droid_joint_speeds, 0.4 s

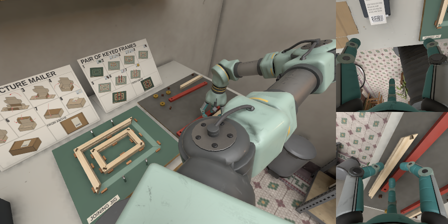R joints 75 122 -106 101 -106 70 160, 90 -667 65, 0 0 -100, 92 -39 0, 42, tips 0 -29 146, 25 14 147, -25 14 146. L joints 108 27 -93 107 -109 110 -46, 444 85 279, 0 0 -100, 0 -100 0, 142, tips 0 82 147, 71 -41 147, -71 -41 147. Torso joints 441. Base. Head -65 44. Camera 58 -77 620, 30 -65 -70, -91 -42 0

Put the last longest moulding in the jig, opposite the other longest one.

[0.06, -0.05, -0.13, -0.04, 0.00, -0.10, 0.05, 0.71, 0.000, 0.000, 0.000, 0.000, 0.000, 0.000, 0.000, 0.000, 0.000, 0.00, 0.00, 0.00, 0.00, 0.00, 0.00, 0.00, 0.00, 0.000, 0.000, 0.000, 0.000, 0.000, 0.000, 0.000, 0.000, 0.000, 0.000, 0.000, 0.000, 0.000, 0.00, 0.00]
